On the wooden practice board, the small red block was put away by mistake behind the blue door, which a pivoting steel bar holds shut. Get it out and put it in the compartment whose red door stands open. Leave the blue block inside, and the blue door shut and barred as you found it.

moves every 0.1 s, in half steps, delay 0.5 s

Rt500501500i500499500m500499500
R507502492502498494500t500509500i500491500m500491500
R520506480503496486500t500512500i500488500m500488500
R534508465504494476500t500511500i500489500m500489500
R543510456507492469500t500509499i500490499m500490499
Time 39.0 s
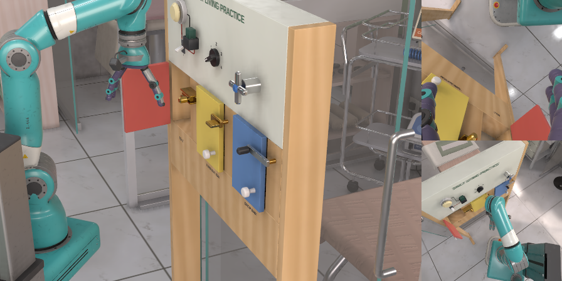C525 R456643622500600500407500536106t500437622i510562623m490562623e397613608

R547510451507492464500t500507499i500490499m500490499
R550512450505492462500t500506500i500489500m500489500
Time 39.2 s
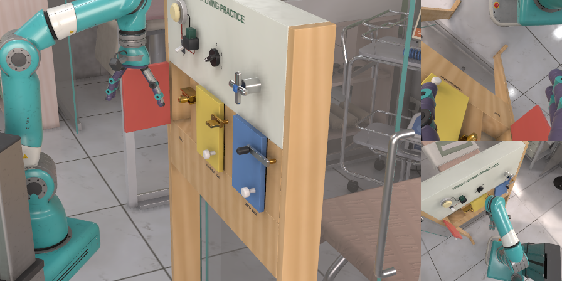C525 R456644622500600500407500535106t500437622i510562623m490562623e397613608

R549512452503494461500t500506500i500488500m500488500
R549512454503494461500t500506500i500488500m500488500
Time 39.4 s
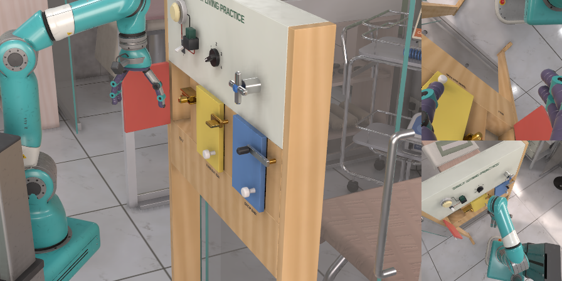C525 R460645618509600502406508533090t500447623i510551624m490551624e394613608

R548514456503494461500t500507500i500488500m500488500
R549514454505494462500t500508500i500488500m500488500
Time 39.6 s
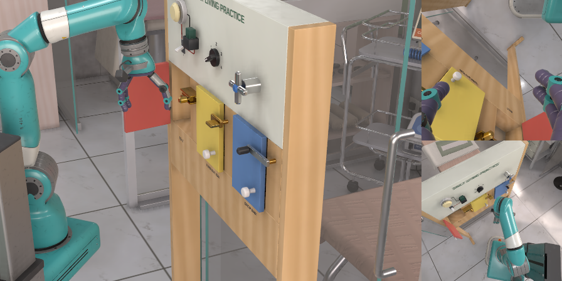C525 R463645614518598505406515531082t500451622i510548623m490548623e393613608

R549514454505494462500t500509500i500488500m500488500
R549514454503494461500t500509500i500495500m500495500
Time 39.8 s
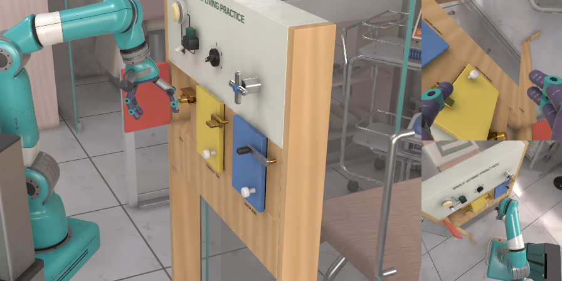C525 R470647608534594508409530529071t500455622i510540623m490540623e389614609

R549514452503494461500t500509500i500495500m500495500
R549516452503494461500t500512500i500497500m500497500
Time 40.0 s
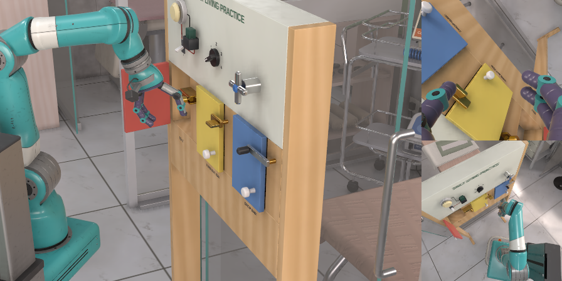C525 R476648603546588511413542527060t500458622i510533623m490533623e387614610

R549516452503494461500t500502500
R551516452503496461500t500506499i500493499m500493499
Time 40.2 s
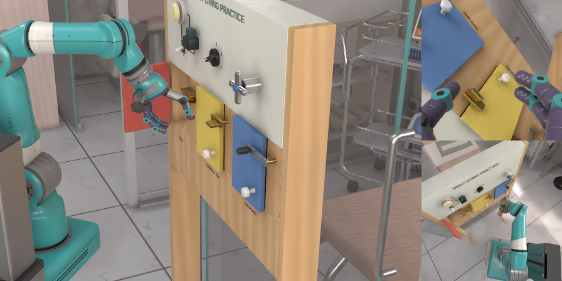C525 R481650599557581514419552527049t500463622i510526623m490526623e387614612

R553516453503496463500t500502500i500499500m500499500
R555516458505498463500t500507499i500496499m500496499
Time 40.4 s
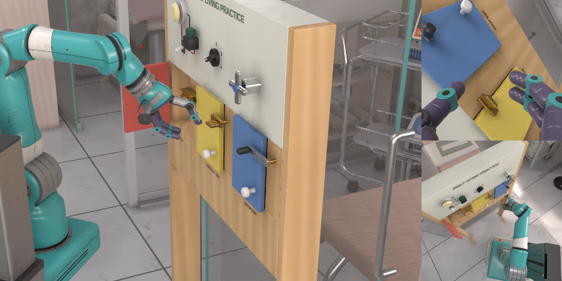C525 R485651595565575516424560526042t500467622i510524623m490524623e388614612

R557516472504498465500t500503500i500502500m500502500
R557518489503500469500t500501500i500500501m500500501
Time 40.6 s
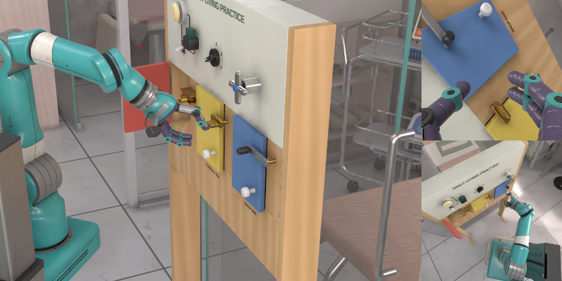C525 R490652590574565519432569525034t500473622i510522623m490522623e390614612

R556516505501500475500t500504500i500498500m500498500
R550514514502500477500i500497500m500497500
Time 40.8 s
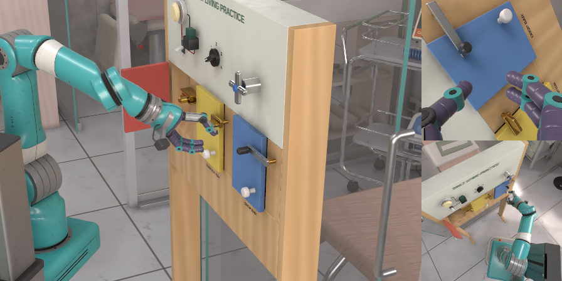C525 R496653585581554521442577525031t500474622i510519623m490519623e394613610

R534510512502500484500t500504500
R515504505t500503499i500497499m500497499
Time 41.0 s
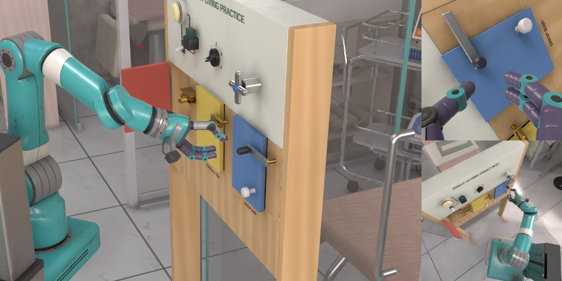C525 R503655580588541523454585526026t500478622i510518623m490518623e402614604

Rt500499500i500500501m500500501
Rt500504499i500497499m500497499
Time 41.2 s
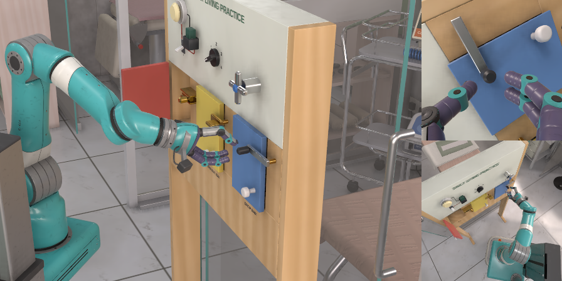C525 R509657581592533523462588527026t500478622i510519623m490519623e407614602

Rt500508497i500494498m500494498
Rt500503501i500495500m500495500
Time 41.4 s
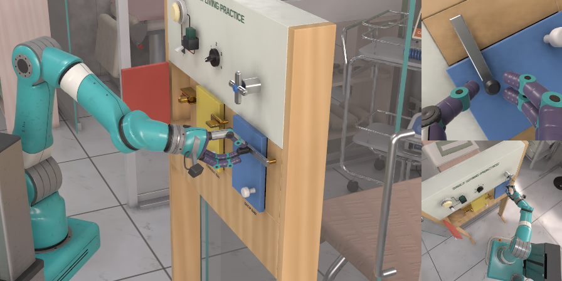C525 R513658582593527524467590527022t500481622i510517623m490517623e409615601

R496498499t500500501
Rt500498501i500503501m500503501
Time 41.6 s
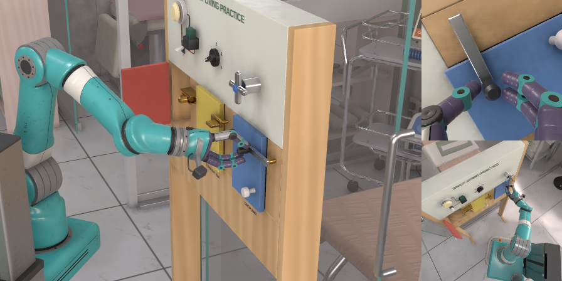C525 R514658582594526523468591527019t500482621i510516623m490516623e410615600

R500498500t500503498i500499499m500499499
R503486499508502503500t500511496i500493497m500493497
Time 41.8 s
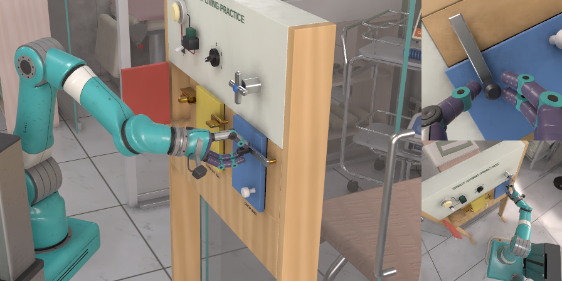C525 R514658582594526523468591527015t500485621i510514622m490514622e410615600

R504466495519506505500t500514495i500490497m500489497
R507450488530508506500t500497502i500502501m500501501
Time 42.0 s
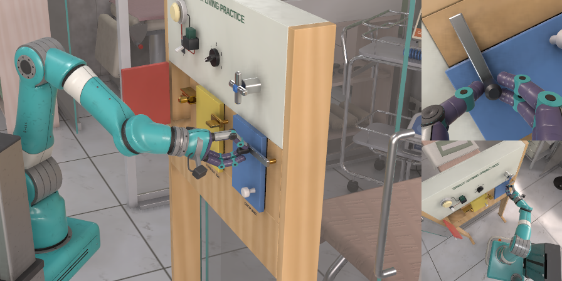C525 R514658582594526523468591527012t500485622i510512623m490512623e410615600

R509446480533508508500t500500501i500499500m500497499
R513450469533510508500t500505498i500495498m500494498
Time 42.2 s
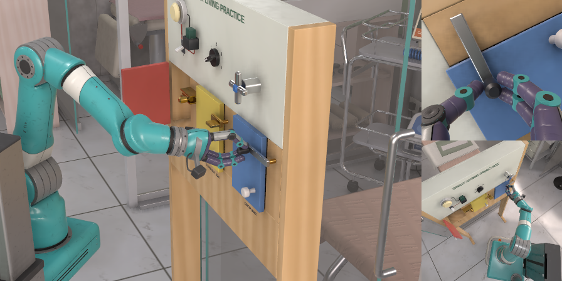C525 R513658582594526523468591527014t500485622i510513623m490513623e410615600

R518458462533510508500t500510495i500491496m500492496
R521466454533510508500t500510495i500492497m500493497
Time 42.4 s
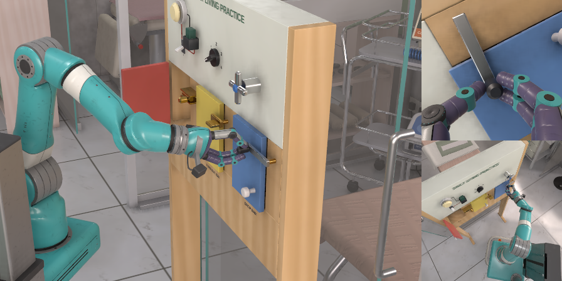C525 R514656582594526523467589531008t500488620i510511622m490511622e410615600

R523474449533510508500t500511495i500492497m500492497
R523484449531510507500
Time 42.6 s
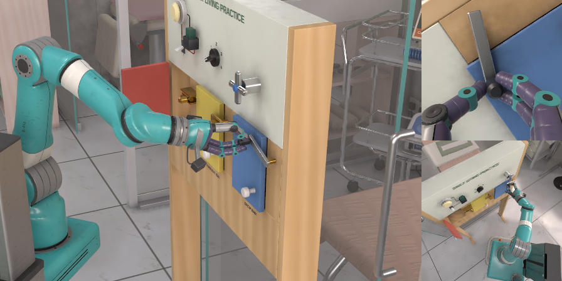C525 R514650580594526524466584542009t500488621i510511623m490512623e409615601

R522494451529510508500m500492498
R515500465521506506500t500505498i500497499m500496499
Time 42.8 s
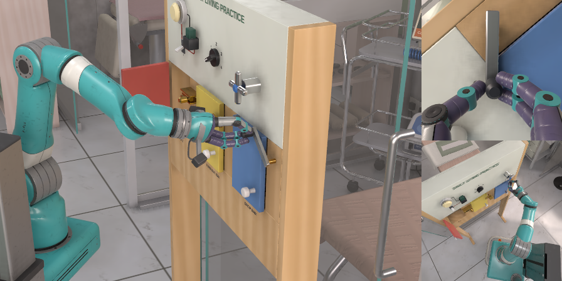C525 R516645577594526523465577553008t500488621i510510622m490511622e409615600

R506500483510504502500t500499500i500501500m500500499
Rt500498500i500502500m500502500
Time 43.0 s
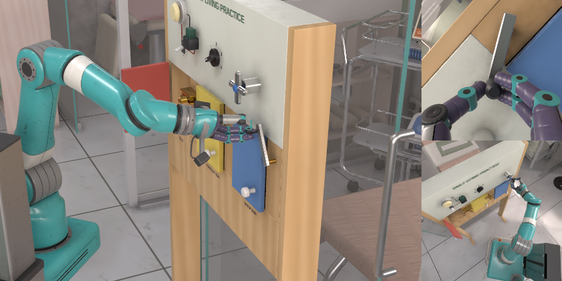C525 R518642572594526524465569563007t500488621i510509622m490510621e412616598

Rt500497500i500503500m500503500
Rt500497500i500504500m500504500
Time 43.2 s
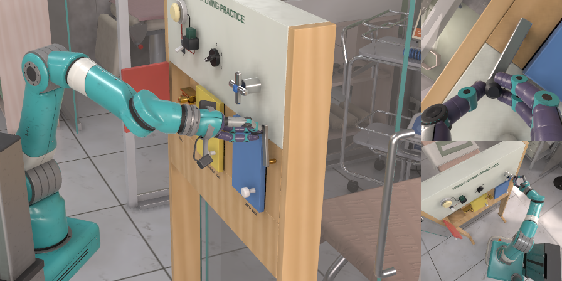C525 R520640567594526524465560572007t500488621i510509622m490510622e415617594

Rt500492500i500510500m500510500
R499500502t500492501i500510501m500509501
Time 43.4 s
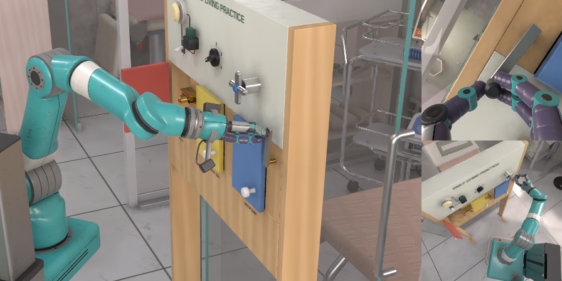C525 R522640564594526524465555576008t500488621i510510622m490510622e417618592

Rt500493501m500508502
Rm500505501
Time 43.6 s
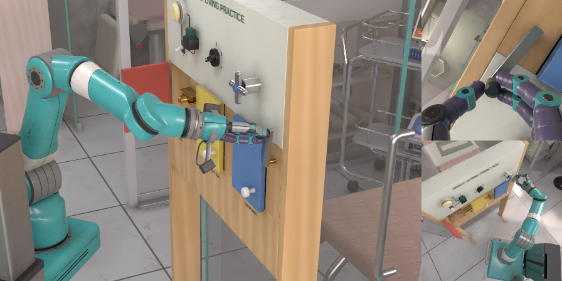C525 R522640563594526523466554577011t500486621i510512622m490512622e417618591

R498500499t500498500i500502500
R479502493492498497500
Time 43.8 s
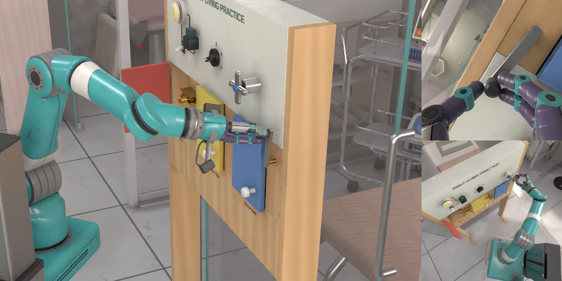C525 R522640563594526523466555577014t500485621i510513622m490513622e417618591

R457506484481496493500t500499500i500501500
R452524491474492491500
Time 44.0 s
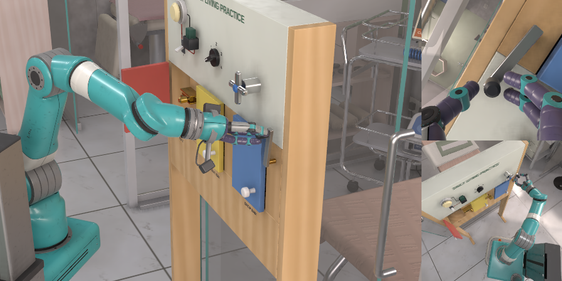C525 R521640564594526523466555577026t500479622i510520623m490520622e417618592

R463546508469490491500
R477566523465490490500
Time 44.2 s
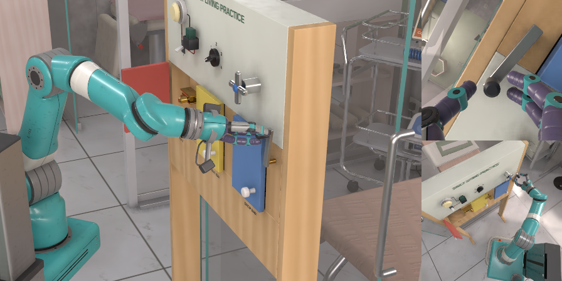C525 R521640564594526523466555577031t500477622i510522623m490522623e417618592

R482574532465490492500
R483578534465490492500
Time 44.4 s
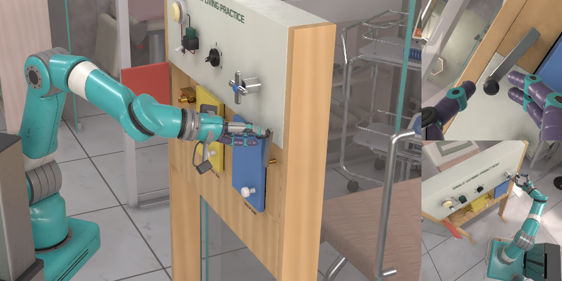C525 R519641563594525523466558574032t500477622i510522623m490523623e416618592

R485578535465490492500
R486576533465490492500
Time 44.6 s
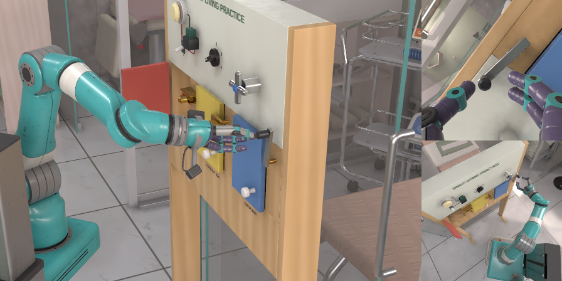C525 R514644562594524523467567567032t500476622i510523623m490523623e414617593

R486576533465490492500
R492570533467490492500
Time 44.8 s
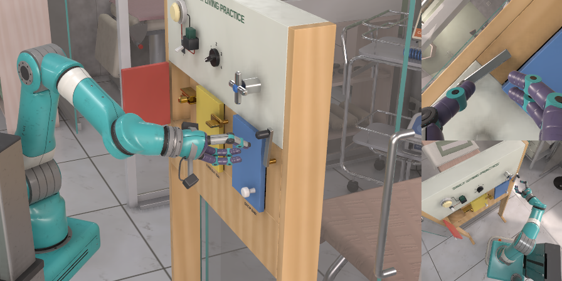C525 R511651565594523523467576557032t500476622i510523623m490523623e412616594

R500562530469492493500
R515548524470492494500
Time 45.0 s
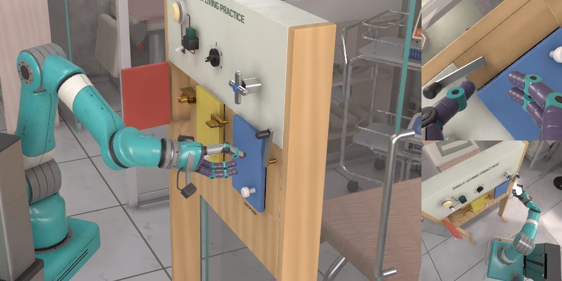C525 R509661569594523523469585543032t500476622i510523623m490523623e412616594

R530534522471492492500t500502500i500498500m500498500
R538520518476494491500t500505500i500495500m500495500
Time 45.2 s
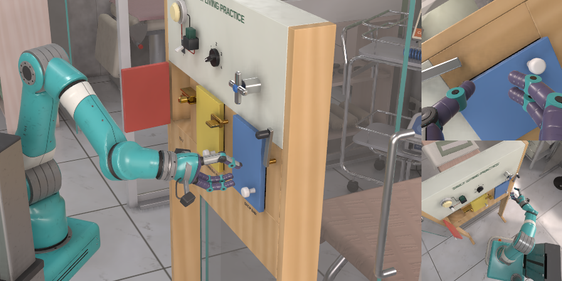C525 R508667572594523524470589534032t500476622i510523623m490523623e413617594

R537514515479496493500
R524508509487498495500t500505500i500495500m500496500
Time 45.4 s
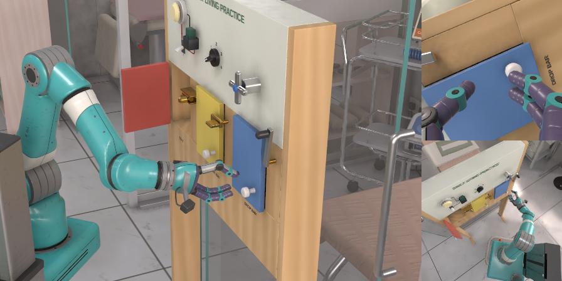C525 R508676576594523524472594519032t500476622i510523623m490523623e416618593

R511502504t500505500i500495500m500496500
Rt500505500i500495500m500496500
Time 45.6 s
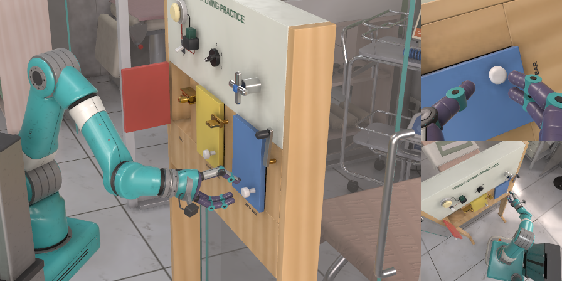C525 R510679578594523524473596511032t500476622i510523623m490523623e418618592

Rt500505500i500495500m500496500
Rt500503500i500495500m500496500
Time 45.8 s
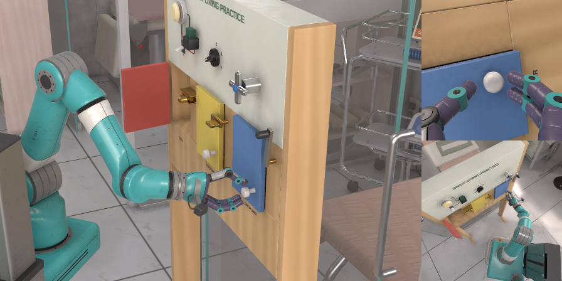C525 R515681580595522524477597501026t500480622i510520623m490520623e423620591

Rt500499500i500495500m500496500
R496500501497500501500t500501500i500499500m500500501
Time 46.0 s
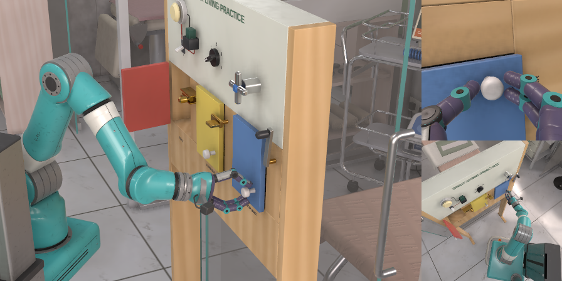C525 R516682580595522524478597498022t500481622i510518623m490519623e424621591

R478500496494502506500t500507498i500496499m500497499
R455498495490504511500t500513495i500493497m500494497
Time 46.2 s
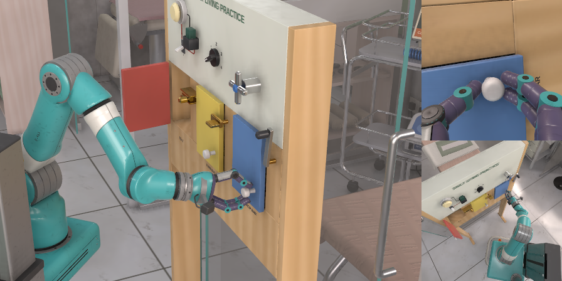C525 R516681580595522524478598498017t500484622i510515623m490516623e424621591

R441496500486504516500t500512495m500493497
R436496507485504518500t500509496i500493497m500493497
R435498515485504518500m500491497
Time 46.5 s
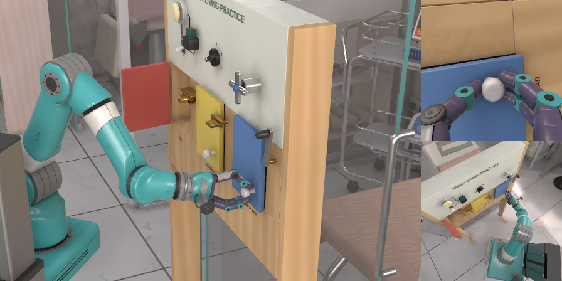C525 R516681580595522524478597498015t500485623i510513624m490515623e424621591

R434500523484504520500t500506498i500496498m500488495
R440498531486504521500m500486494
